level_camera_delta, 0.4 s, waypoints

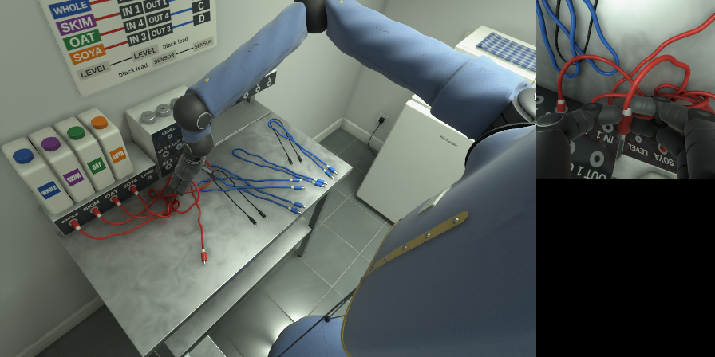R -191 818 644, -26 93 27, -42 14 -90, 8, tips 0 -15 158, 15 14 158, -15 16 159. Base. Camera 898, 8 77 63, 100 -10 0

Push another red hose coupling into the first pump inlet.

R473536538492533479492t500508495i500494497m500492496 B500500500
